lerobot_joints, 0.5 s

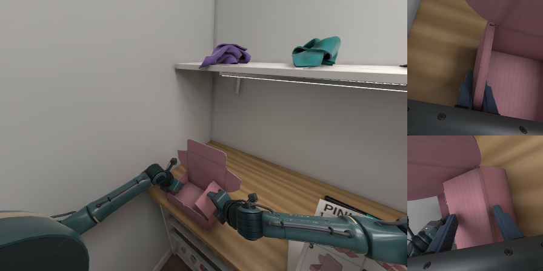R joints 70 19 -104 109 18 -52 142, 433 90 100, 54 53 -65, -20 -67 -71, 60. L joints 15 44 -26 100 40 -64 11, 504 291 25, 49 -13 -86, -28 -96 -2, 9. Torso joints 499. Base. Head 19 31. Camera 112 28 591, 81 28 -51, 32 -95 0
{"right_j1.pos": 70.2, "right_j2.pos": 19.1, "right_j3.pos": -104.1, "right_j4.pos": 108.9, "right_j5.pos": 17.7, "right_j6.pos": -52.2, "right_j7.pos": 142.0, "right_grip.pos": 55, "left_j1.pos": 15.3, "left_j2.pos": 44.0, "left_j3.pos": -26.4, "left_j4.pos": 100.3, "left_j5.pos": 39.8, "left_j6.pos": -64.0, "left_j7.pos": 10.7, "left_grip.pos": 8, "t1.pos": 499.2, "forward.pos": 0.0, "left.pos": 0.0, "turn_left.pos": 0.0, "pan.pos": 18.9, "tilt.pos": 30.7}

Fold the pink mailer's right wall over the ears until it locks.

{"right_j1.pos": 77.2, "right_j2.pos": 6.2, "right_j3.pos": -107.4, "right_j4.pos": 98.8, "right_j5.pos": 37.8, "right_j6.pos": -64.3, "right_j7.pos": 131.8, "right_grip.pos": 49, "left_j1.pos": 14.9, "left_j2.pos": 43.2, "left_j3.pos": -27.2, "left_j4.pos": 98.9, "left_j5.pos": 38.7, "left_j6.pos": -62.8, "left_j7.pos": 10.4, "left_grip.pos": 0, "t1.pos": 499.2, "forward.pos": 0.0, "left.pos": -0.1, "turn_left.pos": 0.0, "pan.pos": 18.9, "tilt.pos": 30.7}
